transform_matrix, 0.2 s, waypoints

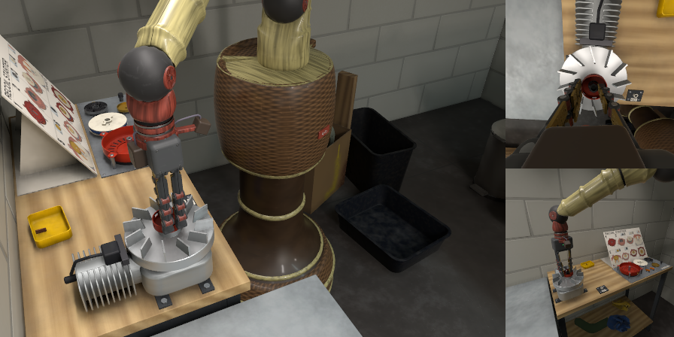R 295 -709 149, 1 1 -100, -94 33 0, 35. Base. Camera 831 -1110 718, -52 62 -58, 77 64 0
matrix: -0.332 -0.943 0.005 0.295 -0.943 0.332 0.011 -0.709 -0.012 -0.001 -1.000 0.149; gripper: 0.035
base: 0.000 0.000 0.000

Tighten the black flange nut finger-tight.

matrix: -0.737 -0.676 -0.001 0.292 -0.676 0.737 0.008 -0.713 -0.005 0.006 -1.000 0.148; gripper: 0.022
